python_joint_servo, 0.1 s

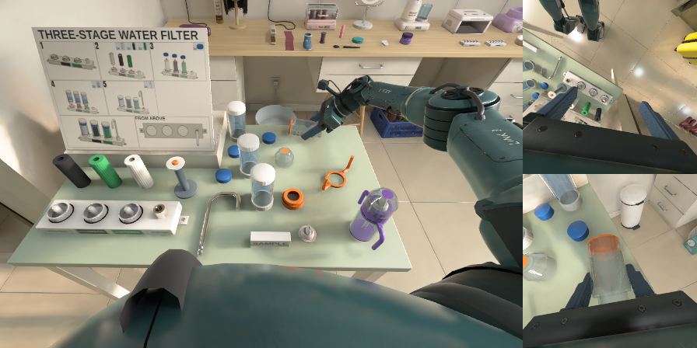R joints 73 40 -101 33 -36 57 -86, 635 -366 24, 35 52 -78, 83 -55 1, 57. L joints 0 126 28 109 134 -100 33, 322 328 418, 0 0 -100, 0 100 0, 110. Torso joints 415. Base. Head -19 50. Camera 103 -25 519, 61 -21 -76, -32 -95 0
right.servo_j([1.281, 0.700, -1.759, 0.569, -0.621, 0.995, -1.496])
right.gripper.move(0.057)
left.servo_j([0.002, 2.201, 0.496, 1.905, 2.337, -1.743, 0.569])
left.gripper.move(0.110)
torso.move(0.415)
base.move(0.000, 0.000, 0.000)
head.move(-0.325, 0.868)

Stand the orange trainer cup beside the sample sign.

right.servo_j([1.293, 0.714, -1.764, 0.594, -0.628, 0.991, -1.482])
right.gripper.move(0.047)
left.servo_j([0.003, 2.201, 0.495, 1.905, 2.337, -1.743, 0.569])
